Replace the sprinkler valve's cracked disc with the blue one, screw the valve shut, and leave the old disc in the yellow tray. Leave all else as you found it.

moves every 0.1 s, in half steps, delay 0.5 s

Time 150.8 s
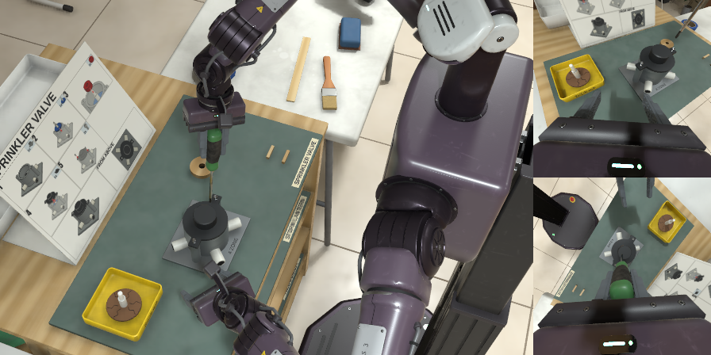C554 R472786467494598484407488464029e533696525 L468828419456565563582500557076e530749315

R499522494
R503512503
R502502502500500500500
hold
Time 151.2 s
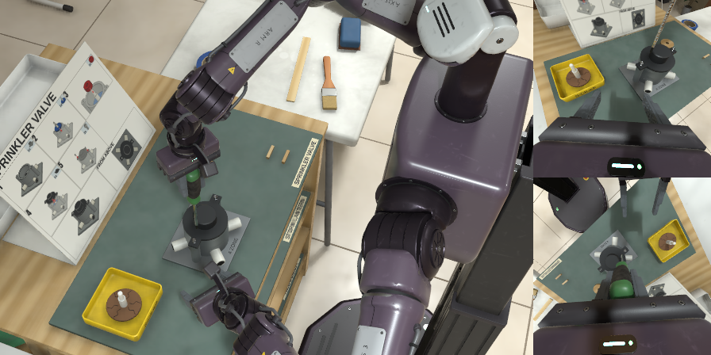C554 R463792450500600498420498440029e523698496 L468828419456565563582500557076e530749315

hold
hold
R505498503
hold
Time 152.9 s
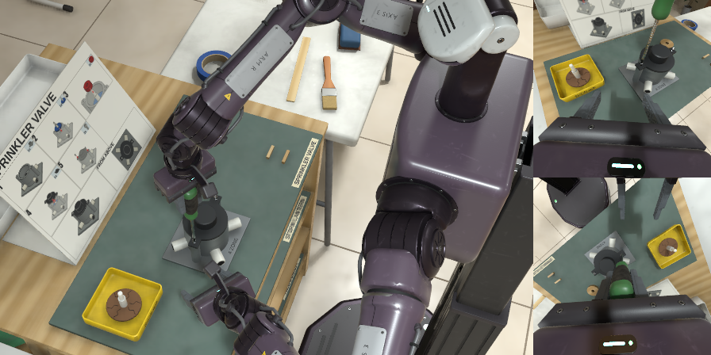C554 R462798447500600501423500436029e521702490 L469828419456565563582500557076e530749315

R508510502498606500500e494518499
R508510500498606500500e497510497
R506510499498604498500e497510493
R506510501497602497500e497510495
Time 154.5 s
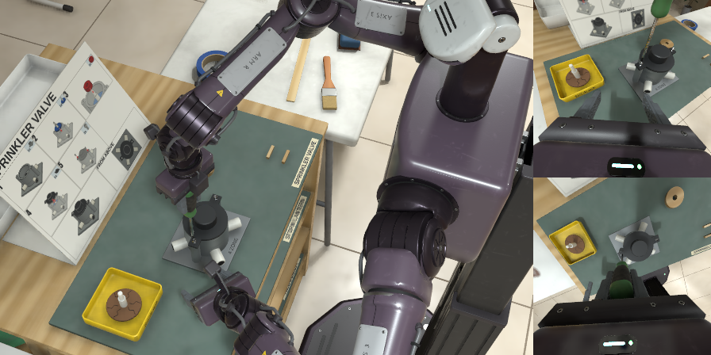C554 R462798447499600502571499570029e519709492 L469828419456565563582500557076e530749315

R503510497498604502500e498512502
R502508498498596502500e500506502
R502502498498560502500e501500504
R502494498498516502500
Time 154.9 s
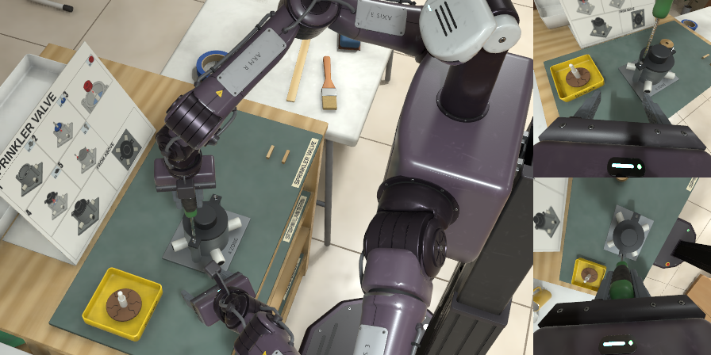C554 R462798447500600502600500499029e518710492 L469828419456565563582500557076e530749315

R504492499498462502500
R503492503498418500500
R505496503500400500500
R506498501500398500500
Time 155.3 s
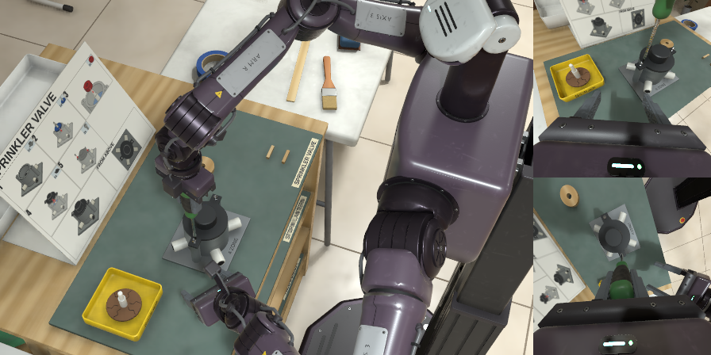C554 R462798447500600502572501430029e518710492 L469828419456565563582500557076e530749315

R504498501500396500500
R502498500500396500500
R502498502500398500500
R503498503500398500500e504494493
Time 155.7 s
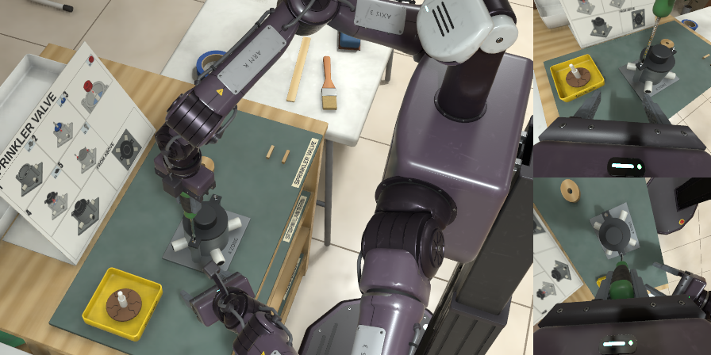C554 R462797447500600500580500440029e519707492 L468828419456565563582500557076e530749315

R504498501500398500500e501502496
R504498501500398500500e498506498
R504498501500396500500e499504496
R504498501500396500500e499502496
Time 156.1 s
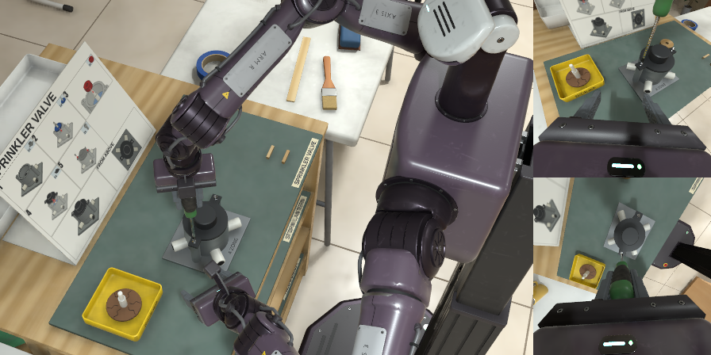C554 R462797447500600500597500524029e521702490 L469828419456565563582500557076e530749315

R503498503500398500500e499502496
R504498501500398500500e498506498
R504498501500396500500e499504496
R503498503500396500500e499502496
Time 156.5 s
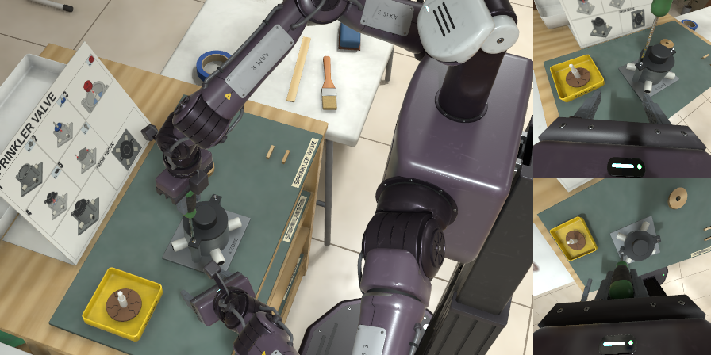C554 R462797447500600501560500580029e521701489 L469828419456565563582500557076e530749315

R503498503500398500500e499502496
R504498501500398500500e499504494
R503498503500396500500e499504494
R503498503500396500500e499502494
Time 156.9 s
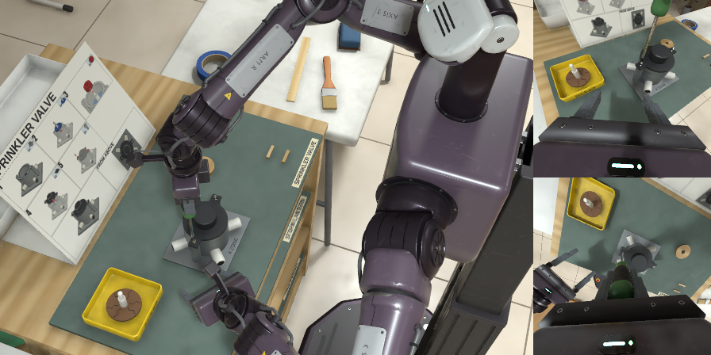C554 R462797447500600501477499597029e521701489 L469828419456565563582500557076e530749315

R503498503500398500500e499500494
R504498501500396500500e498504491
R502498500500396498500
R502500500500404498500e503494484
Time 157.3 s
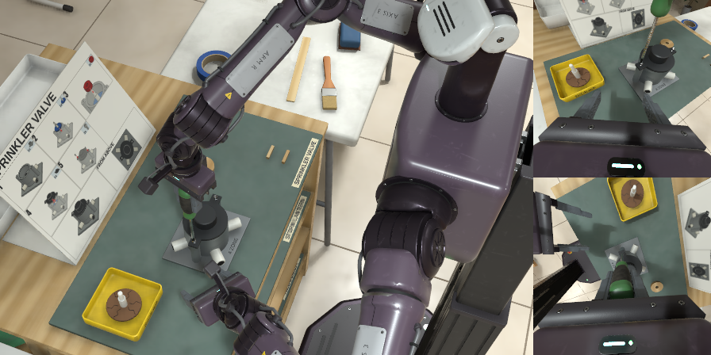C554 R462797447500600501415499552029e522701489 L469828419456565563582500557076e530749315

R504506501500442500500
R503514503500488500500
R505510503500540502500
R503504503502582502500
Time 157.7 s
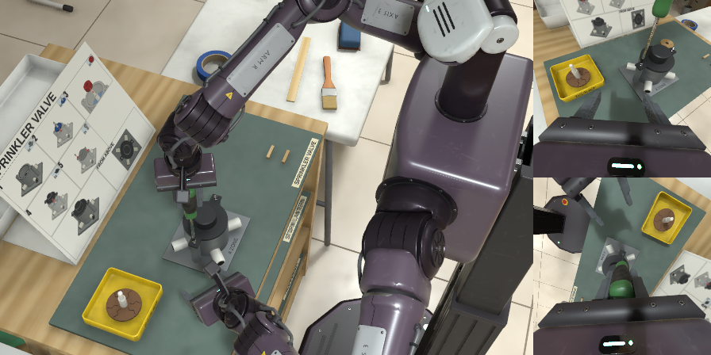C554 R462797447500600500403500476029e522700489 L469828419456565563582500557076e530749315

R501500506500600500500
R503498505500604500500
R503498503502604500500
R503498503502602500500
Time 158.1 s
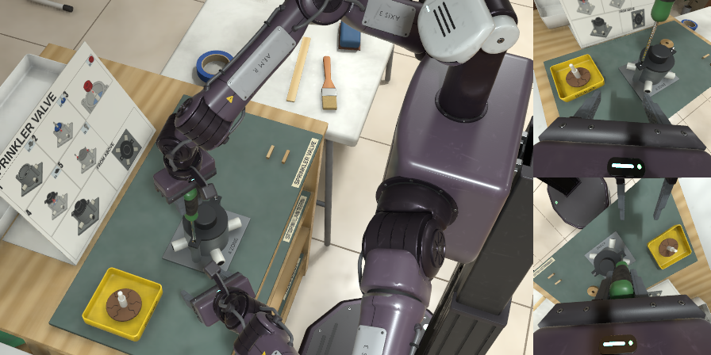C554 R462799446500600500422500437029e522700488 L469828419456565563582500557076e530749315

R506498501502602502500e494522501
R503498503502604500500
R505500505500604500500e495514495
R505500505500602500500e497504493
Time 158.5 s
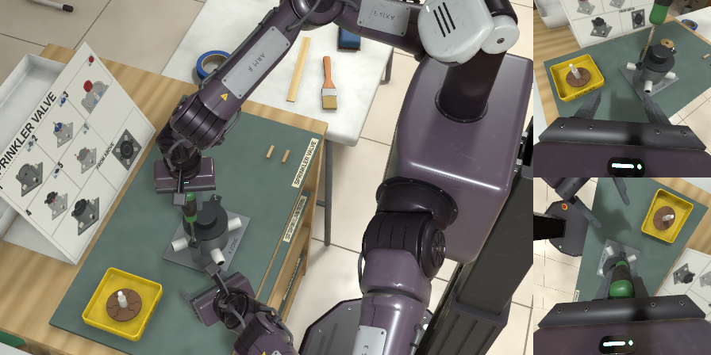C554 R462800447500600500400500502029e520705491 L469828419456565563582500557076e530749315

R506498501502602500500e499500485
R504500501502604498500e501498484
R504500501502604498500
R506500501502602498500e500504490
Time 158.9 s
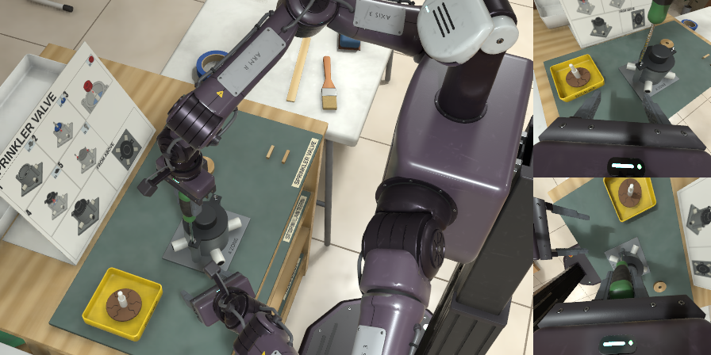C554 R462799447499600500424499564029e518710493 L469828419456565563582500557076e530749315

R505500505500602498500e501496488
R505500503500604498500e500502490
R507500504500604498500e497508487
R510500502500602498500e499502487
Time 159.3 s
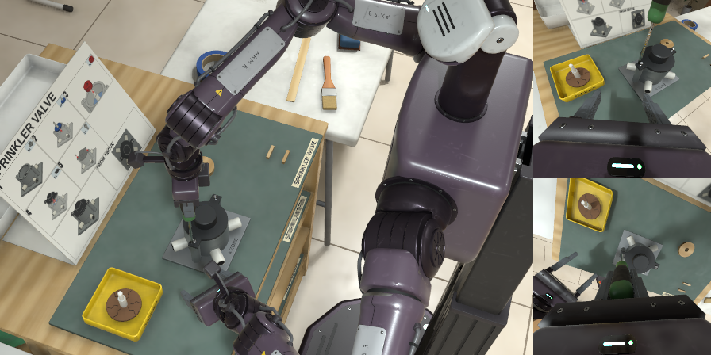C554 R462800447499600500502500600029e518710494 L469828419456565563582500557076e530749315

R508500500501604496500e499506485
R510500502499604496500e497506485
R509500498499602496500e501500486
R510500500497602495500e498506489
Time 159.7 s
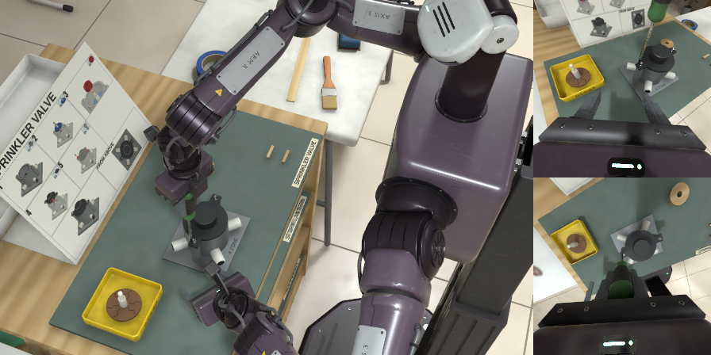C554 R462800447499600500572501570029e518710494 L469828419456565563582500557076e530749315

R509500498497604495500e497512487
R509500498497596497500e498504489
R509500496497558497500e500500492
R509500496497520497500
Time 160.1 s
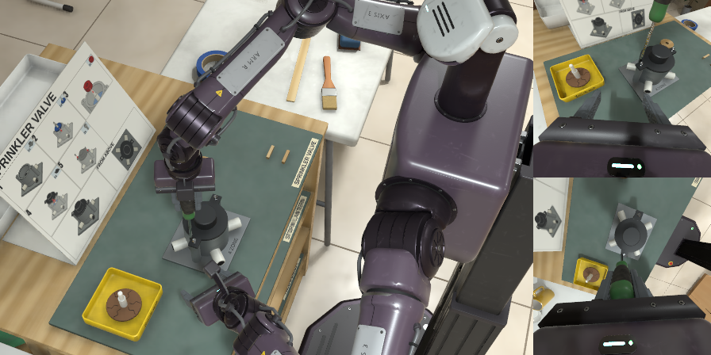C554 R462800447498600501600502498029e518710494 L468828419456565563582500557076e530749315

hold
hold
R507500495
R507498495
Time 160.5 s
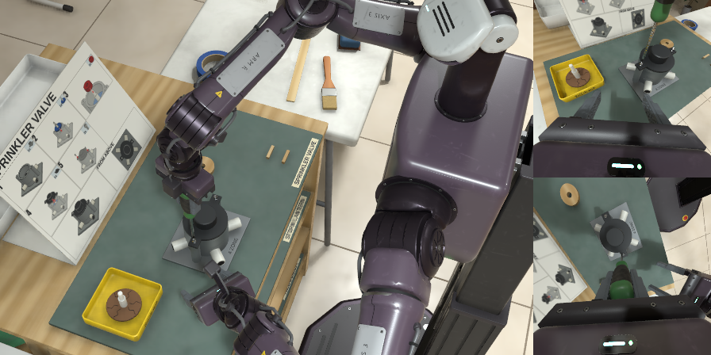C554 R462800448498600502571503430029e518710493 L469828419456565563582500557076e530749315

R507490495
R509482498495492497500
R509486498495456497500
R507494495498416498500
R502496500500400500500e507474475
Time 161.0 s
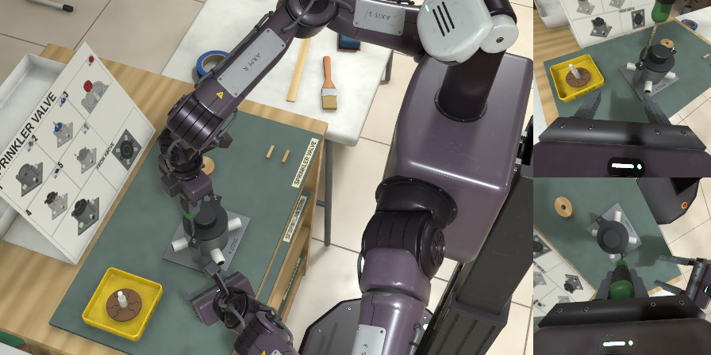C554 R462800448498600502564503423029e519710493 L468828419456565563582500557076e530749315

R500496500500396500500
R502498502500396500500
R503498503500398500500e505488487
R503498503500398500500e502496492
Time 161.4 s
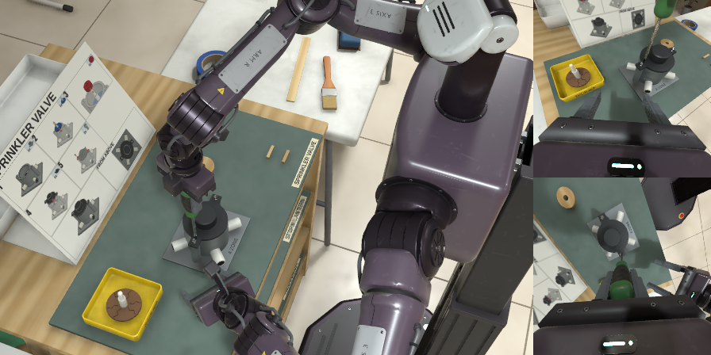C554 R463798447500600500580500440029e519708493 L469828419456565563582500557076e530749315

R503498503500398500500e499504496
R504498501500396500500e499502494
R504498501500396500500e499500494
R504498501500396500500e499502494
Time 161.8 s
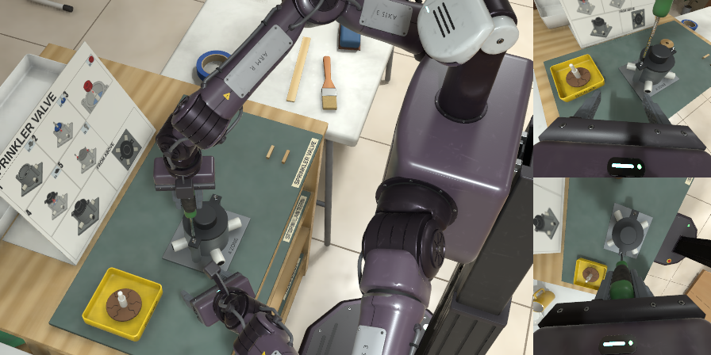C554 R462797447500600501599500514029e521702490 L469828419456565563582500557076e530749315

R504498501500398500500e498506498
R504498501500398500500e499504496
R502498500500396500500e499502494
R504498501500396500500e499502494
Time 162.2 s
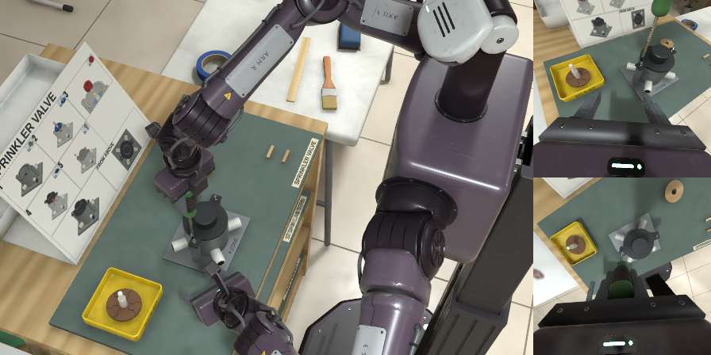C554 R462797447500600501560499580029e521701489 L468828419456565563582500557076e530749315

R504498501500396500500e499502496
R503498503500396500500e499504496
R503498503500398500500e499504496
R503496503500398500500e499504496
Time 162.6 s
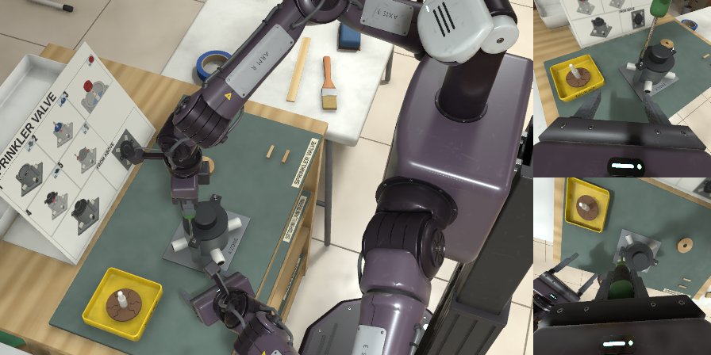C554 R462797447500600501486499599029e521701489 L469828419456565563582500557076e530749315

R503496503500396500500e499500494
R503498503500396500500e497504493
R502498500500396498500e498506491
R502498500500398498500
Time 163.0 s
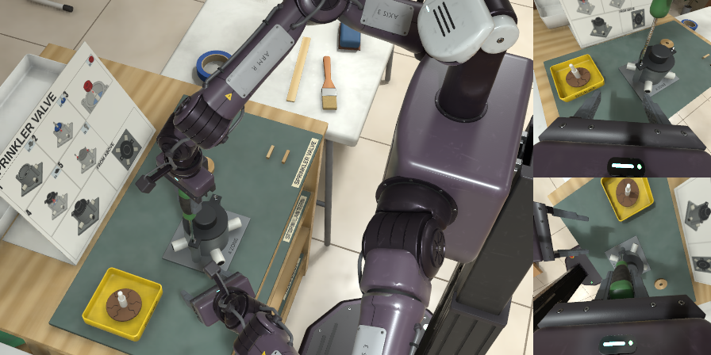C554 R463798447500600501420499560029e521701489 L469828419456565563582500557076e530749315

R504500501500404500500
R504508501500440500500
R504514501500486500500
R504510501500542502500
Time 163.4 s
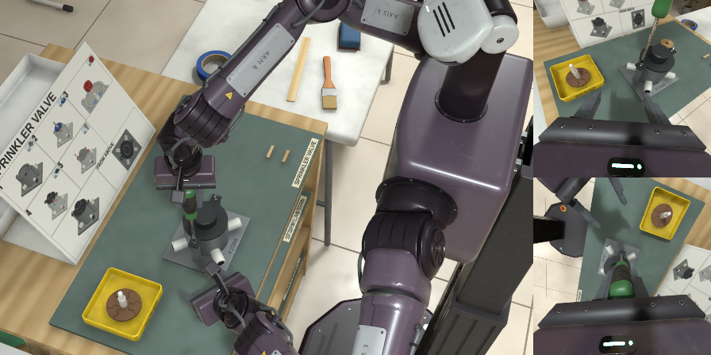C554 R462797447500600501401500486029e522700489 L469828419456565563582500557076e530749315

R503502503500584502500
R502498502500600500500
R503498505498602500500
R506498501500602502500
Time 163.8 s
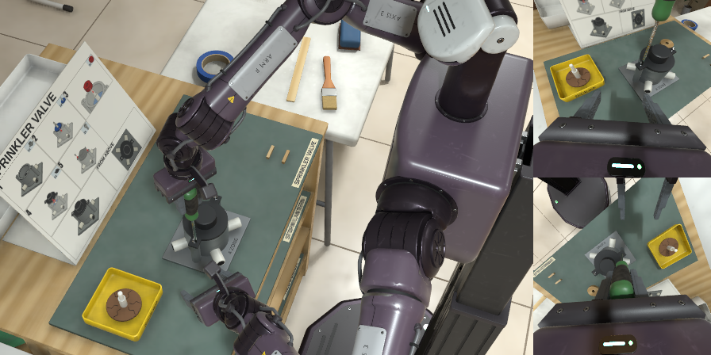C554 R462799447500600501423501436029e523698487 L469828419456565563582500557076e530749315

R506498501500602502500
R504498501500602500500
R503498503500602500500
R503498503500602500500e497514497
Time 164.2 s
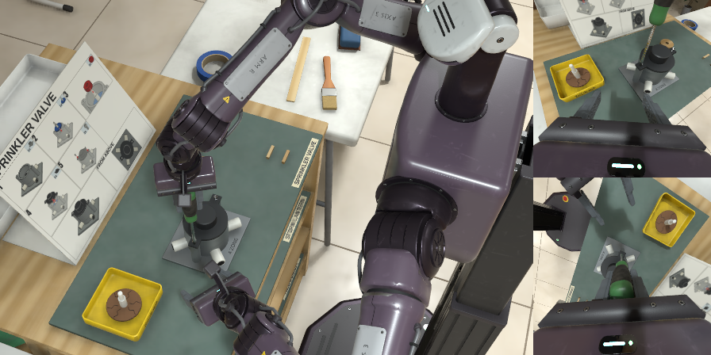C554 R462800447500600501400500492029e521703489 L468828419456565563582500557076e530749315

R503498503500604500500e499504494
R504498501502604500500e500502490
R503498503502604500500e500502492
R506498501502604500500e500504492
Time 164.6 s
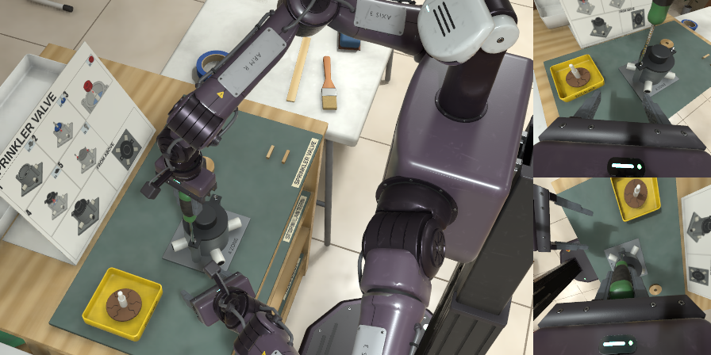C554 R462800447500600500423500564029e519709493 L469828419456565563582500557076e530749315

R506498501502602500500e500502490
R505500503500602498500e501500488
R505500503500604498500e500502490
R507498504500604498500e498506489
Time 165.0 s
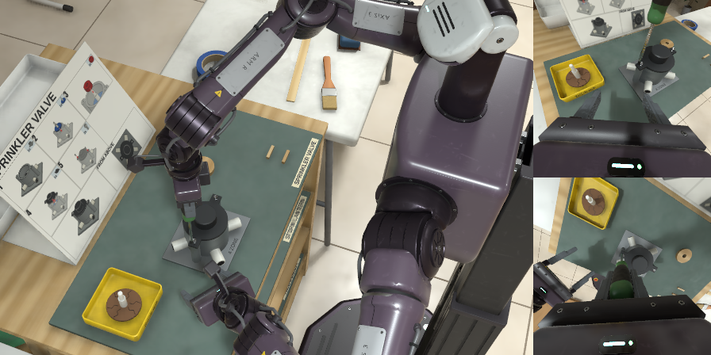C554 R462800447500600500491500600029e518710493 L469828419456565563582500557076e530749315

R508498502500602498500e499504487
R508498502501602496500e499504484
R509498504499604496500e497506485
R510500502499604496500e499504487
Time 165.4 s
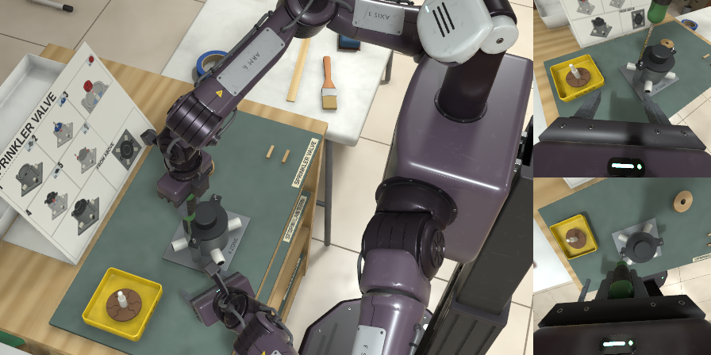C554 R462800447499600500564501577029e518710494 L468828419456565563582500557076e530749315

R512500503499604496500e499502485
R511498498499602496500e498506481
R511498498497596495500e499504485
R509490496497560495500e500500490
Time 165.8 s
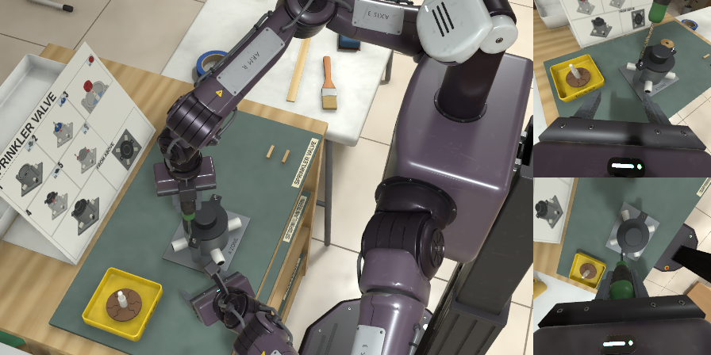C554 R461800447498600501600502509029e518710494 L468828419456565563582500557076e530749315

R509482496497512495500e502494492
R505484497497458495500e504488491
R507494497498418498500e506482489
R504498501500400500500
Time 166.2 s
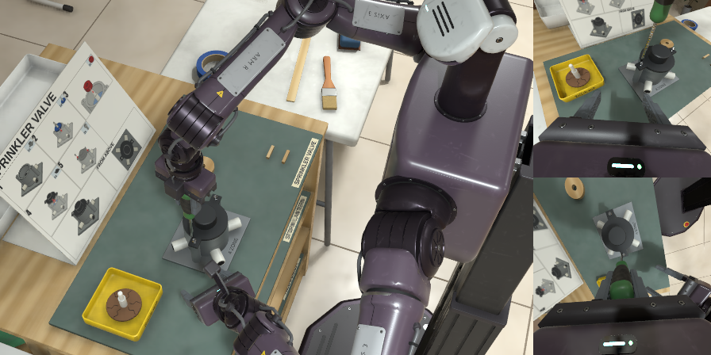C554 R462800447497600502577503436029e518710493 L469828419456565563582500557076e530749315

R503498503500398500500
R502496502500398500500
R504498501500398500500
R504498501500396500500e504490489
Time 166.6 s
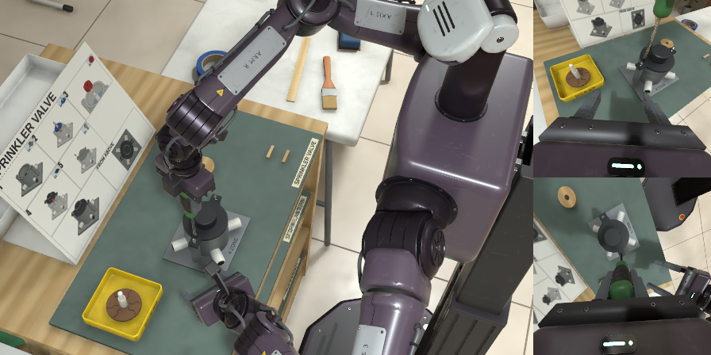C554 R462798447500600501575501434029e519708492 L469828419456565563582500557076e530749315

R504498501500396500500e502496492
R503498503500398500500e499502496
R503498503500398500500e499502496
R503498503500398500500e499502494
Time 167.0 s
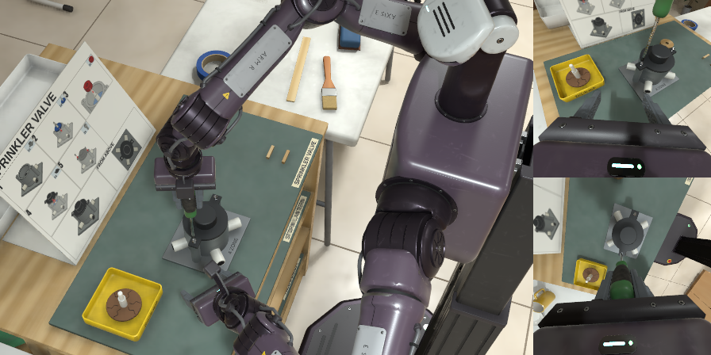C554 R462798447500600501600500504029e521703490 L469828419456565563582500557076e530749315

R502498502500396500500e499502494
R504498501500396500500e497506495
R504498501500396500500e497506495
R503498503500398500500e499502494
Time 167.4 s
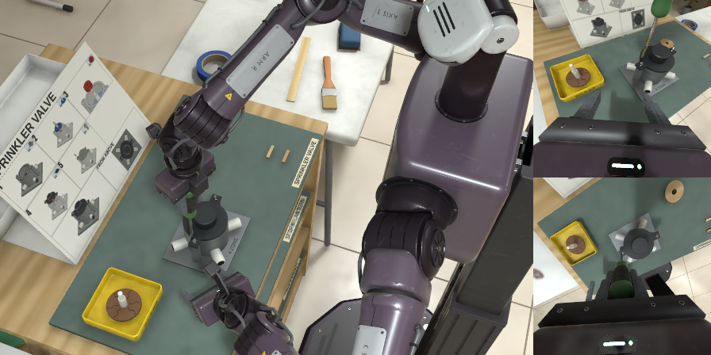C554 R463798447500600501560500580029e521701489 L469828419456565563582500557076e530749315

R503496503500398500500e499502494
R504496501500396500500e497504493
R504498501500396500500e497504493
R503500503500396500500e497506493
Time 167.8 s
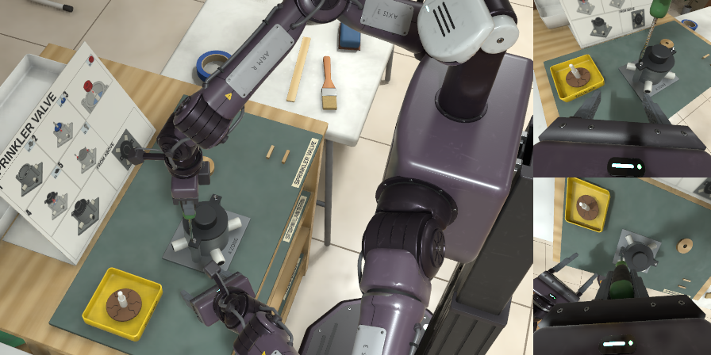C554 R463798447500600501486499599029e521701489 L469828419456565563582500557076e530749315

R503498503500398500500e497506493
R504496501500398500500e498502491
R504498501500396500500e498500489
R503498503500396500500
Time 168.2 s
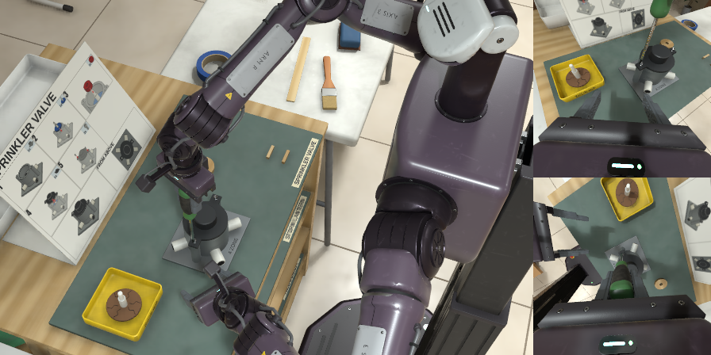C554 R463797447500600501420499560029e522701489 L469828419456565563582500557076e530749315

R503498503500404500500
R504498501500440500500
R504498501
hold
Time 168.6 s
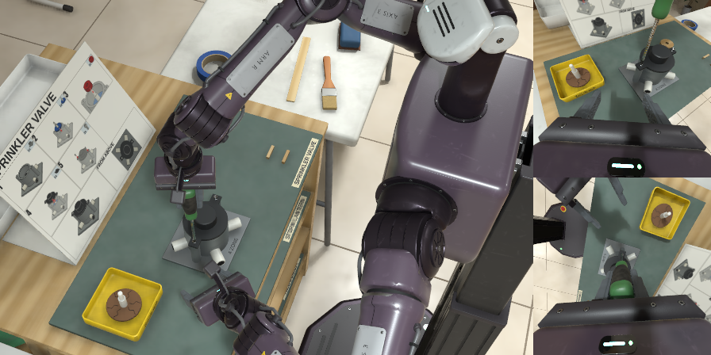C554 R462797447500600500401500486029e522700489 L468828419456565563582500557076e530749315

R502498502500500500500
hold
hold
hold
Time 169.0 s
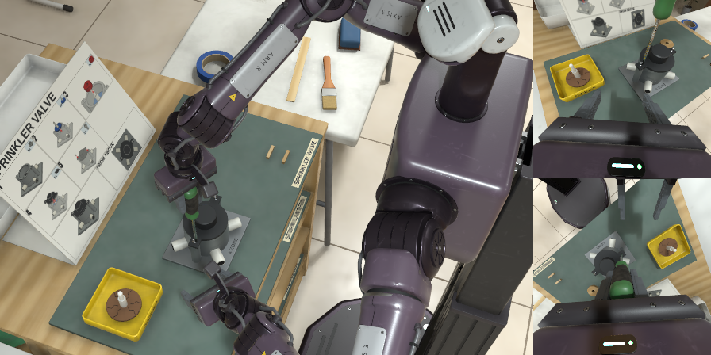C554 R463798447500600500424500435029e523697487 L469828419456565563582500557076e530749315

hold
R505498503
R505498505
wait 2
R503498503
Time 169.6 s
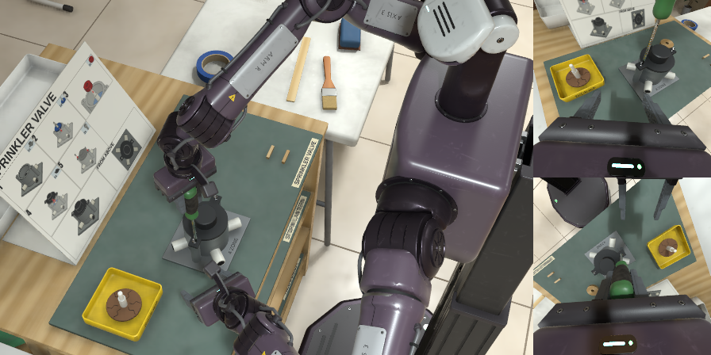C554 R462798447500600500424500435029e523697487 L469828419456565563582500557076e530749315

hold
R503502503
R504510501
R504514501500516500500
R500508500500556500500
R502502500500590502500e482544519
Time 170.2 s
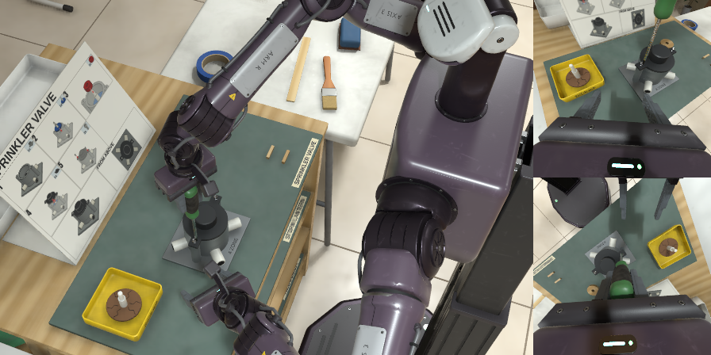C554 R463798447500600500424500435029e523697488 L469828419456565563582500557076e530749315

R502502500500602502500
R503502505498604502500
R503502505498604502500
R503502503500604502500
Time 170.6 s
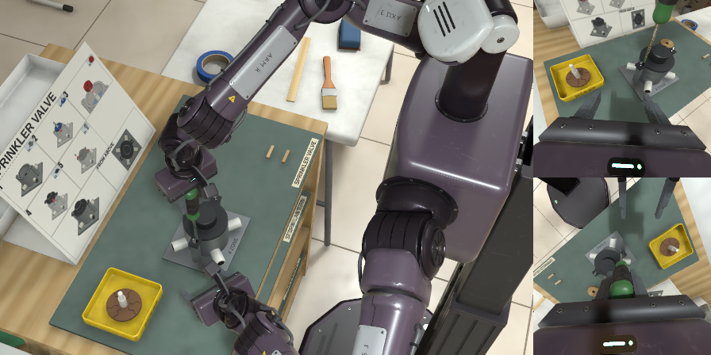C554 R463800447500600501421500439029e522698488 L469828419456565563582500557076e530749315

R502502500502604500500
R503502505500604500500e497512497
R507502506500604502500e498500498
R505502503502604500500e499504494
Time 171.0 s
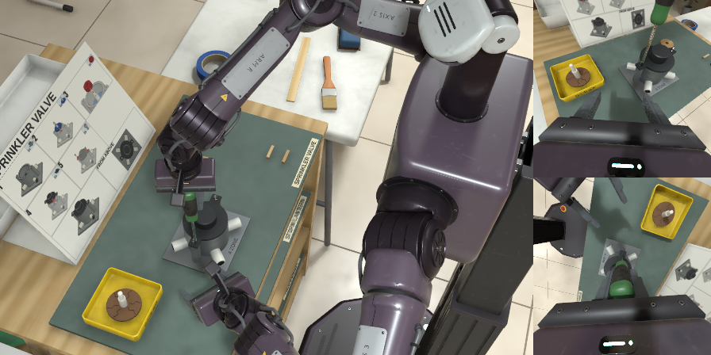C554 R463800447500600501400500507029e520706492 L469828419456565563582500557076e530749315

R503502503502604498500e499506487
R505502505500604498500e498504489
R508502502502604500500e498504489
R506502501502604498500e499506487
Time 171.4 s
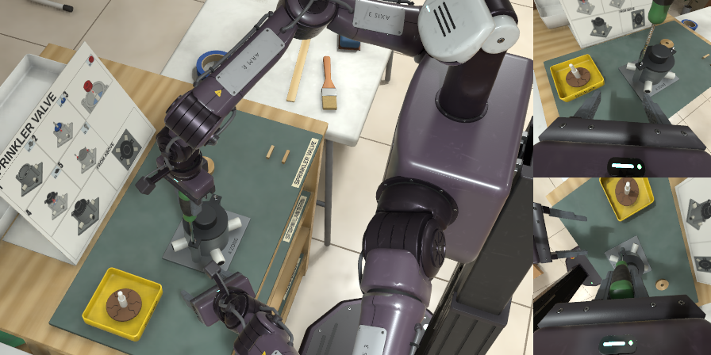C554 R462800447500600500434500575029e518710494 L469828419456565563582500557076e530749315

R507502504500604498500e499502487
R508502502500604498500e499504487
R508502502500604498500e498506489
R508502502498604498500e497506487
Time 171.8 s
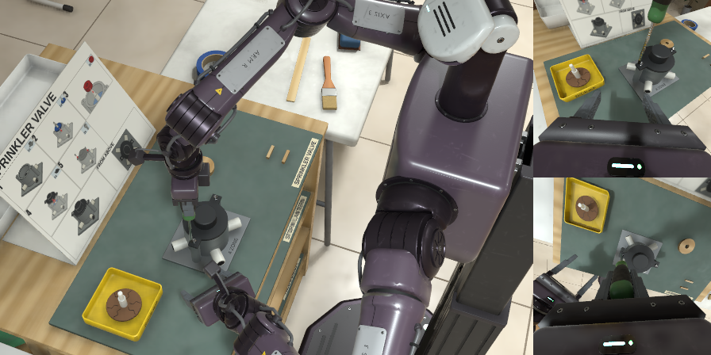C554 R462800447499600499506501600029e518710495 L469828419456565563582500557076e530749315

R508502502498604498500e498504489
R508502500498604498500e499502487
R506502499498604498500e497508487
R506502499498602498500e498506489
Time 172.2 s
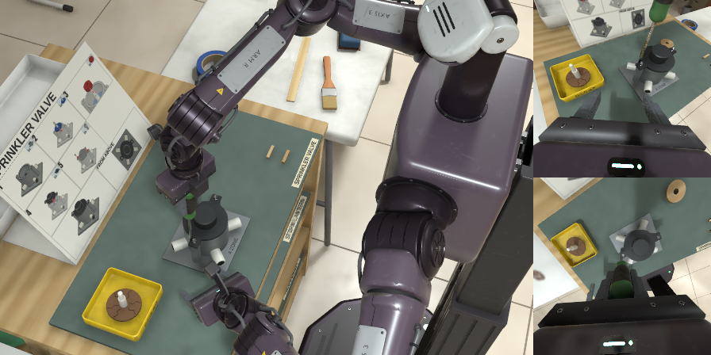C554 R462800447498600500568501573029e518710495 L469828419456565563582500557076e530749315

R505502497498604498500e500504490
R509498498498588500500e499502494
R508490502496546499500e498498498
R504484499497496497500
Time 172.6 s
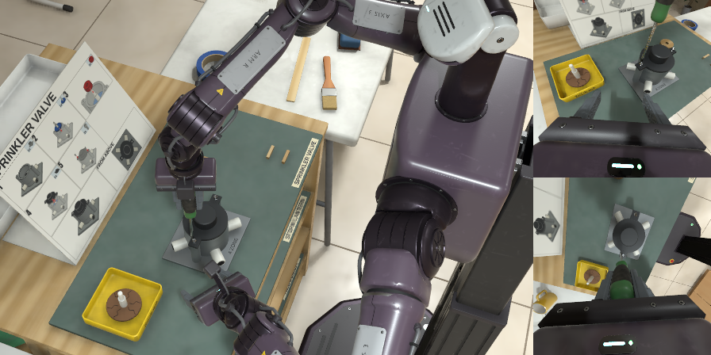C554 R462800448498600501600502493029e518710494 L469828419456565563582500557076e530749315

R502486500498446500500
R504496499500410500500
R503498503500398500500
R503498503500398500500
